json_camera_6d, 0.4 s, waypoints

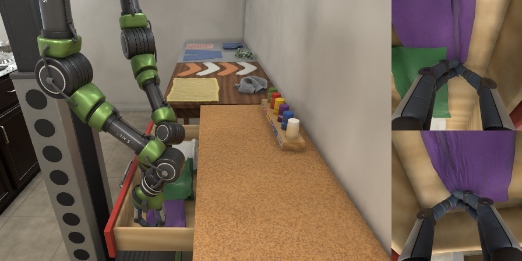R -130 291 857, 4 89 45, 100 -2 -6, 0, tips 0 -7 146, 12 3 147, -12 6 147. L -143 210 1018, 4 89 45, -100 2 5, 0, tips 0 7 146, 12 -5 147, -12 -6 147. Base. Camera 1369, -2 -89 -45
{"right": {"position": [-0.130, 0.291, 0.857], "rotation": [0.041, -0.450, 0.892, 0.998, -0.020, -0.056], "gripper": 0.000, "thumb": [0.000, -0.007, 0.146], "index": [0.012, 0.003, 0.147], "middle": [-0.012, 0.006, 0.147]}, "left": {"position": [-0.143, 0.210, 1.018], "rotation": [-0.040, 0.450, -0.892, -0.998, 0.019, 0.055], "gripper": 0.000, "thumb": [0.000, 0.007, 0.146], "index": [0.012, -0.005, 0.147], "middle": [-0.012, -0.006, 0.147]}, "base": [0.000, 0.000, 0.000]}

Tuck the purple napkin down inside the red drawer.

{"right": {"position": [-0.117, 0.283, 0.852], "rotation": [0.041, -0.449, 0.893, 0.998, -0.021, -0.057], "gripper": 0.019, "thumb": [0.000, -0.019, 0.145], "index": [0.012, 0.017, 0.147], "middle": [-0.012, 0.017, 0.147]}, "left": {"position": [-0.131, 0.202, 1.014], "rotation": [-0.041, 0.450, -0.892, -0.998, 0.019, 0.055], "gripper": 0.020, "thumb": [0.000, 0.019, 0.145], "index": [0.012, -0.017, 0.146], "middle": [-0.012, -0.017, 0.146]}, "base": [0.000, 0.000, 0.000]}
